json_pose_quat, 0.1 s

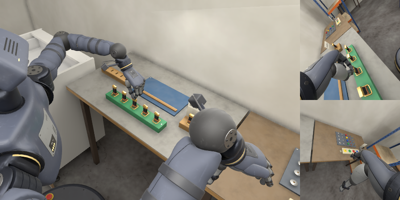R 577 -321 334, 0 0 -100, 100 0 0, 96, tips 15 -12 123, 21 106 124, 4 106 125, -13 107 122, -28 104 102. L 445 268 98, 1 0 -100, -60 80 -1, 0, tips 16 -40 122, 17 -51 123, 6 -43 71, -10 -40 63, -21 -39 57. Base. Camera 313 -547 802, 19 73 -66, 97 -22 3
{"right": {"position": [0.577, -0.321, 0.334], "rotation": [0.001, 0.707, 0.707, 0.001], "gripper": 0.096, "thumb": [0.015, -0.012, 0.123], "index": [0.021, 0.106, 0.124], "middle": [0.004, 0.106, 0.125], "ring": [-0.013, 0.107, 0.122], "little": [-0.028, 0.104, 0.102]}, "left": {"position": [0.445, 0.268, 0.098], "rotation": [0.002, -0.317, 0.948, -0.002], "gripper": 0.000, "thumb": [0.016, -0.040, 0.122], "index": [0.017, -0.051, 0.123], "middle": [0.006, -0.043, 0.071], "ring": [-0.010, -0.040, 0.063], "little": [-0.021, -0.039, 0.057]}, "base": [0.000, 0.000, 0.000]}

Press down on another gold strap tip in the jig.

{"right": {"position": [0.579, -0.321, 0.333], "rotation": [0.000, 0.707, 0.707, 0.000]}, "left": {"position": [0.446, 0.267, 0.081], "rotation": [-0.001, -0.317, 0.948, -0.002], "thumb": [0.016, -0.051, 0.118], "index": [0.018, -0.043, 0.119], "middle": [0.006, -0.043, 0.068], "ring": [-0.010, -0.040, 0.060], "little": [-0.020, -0.040, 0.055]}}
